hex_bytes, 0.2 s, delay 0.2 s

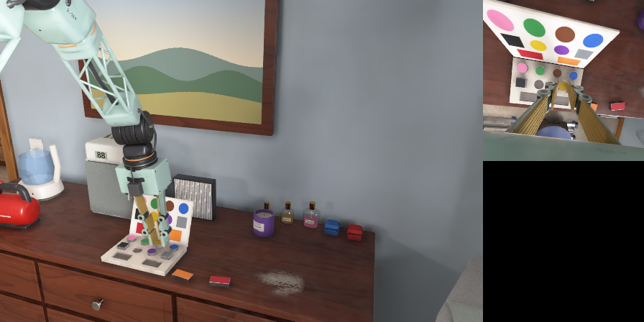R -236 588 993, 12 99 8, 95 -9 -31, 26. Camera 660, 0 33 94, 100 -1 0

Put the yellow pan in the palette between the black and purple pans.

7DE6E08207FF813809E49
